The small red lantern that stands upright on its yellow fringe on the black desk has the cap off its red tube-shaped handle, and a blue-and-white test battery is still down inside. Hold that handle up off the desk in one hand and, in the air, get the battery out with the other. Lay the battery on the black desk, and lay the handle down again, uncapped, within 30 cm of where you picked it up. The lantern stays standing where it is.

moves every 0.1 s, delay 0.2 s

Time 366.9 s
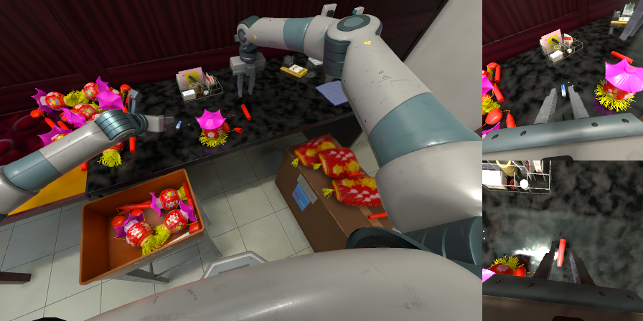C555 R507630434496599515595499531037e562548358 L427629391513562578599500484030e360592277

hold
hold
hold
hold
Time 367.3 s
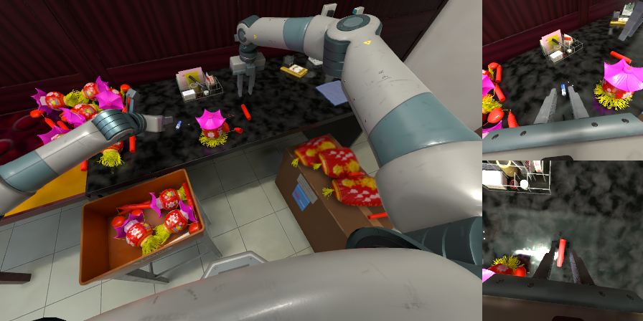C555 R507630434496599515595499531037e562548358 L427629391513562578599500484030e359592277

hold
hold
hold
hold
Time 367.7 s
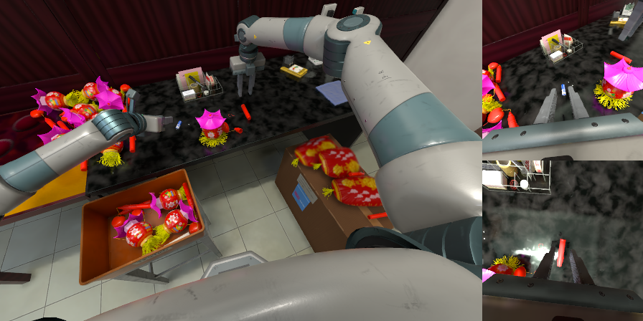C555 R507630434496599515595499531037e562548358 L427629391513562578599500484030e359592277

hold
hold
hold
hold
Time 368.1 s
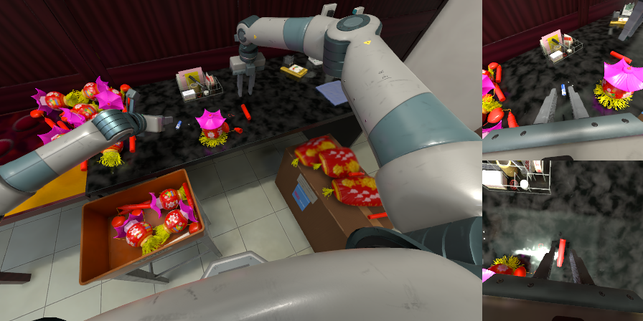C555 R507630434496599515595499531037e562548358 L427629391513562578599500484030e359592277

done
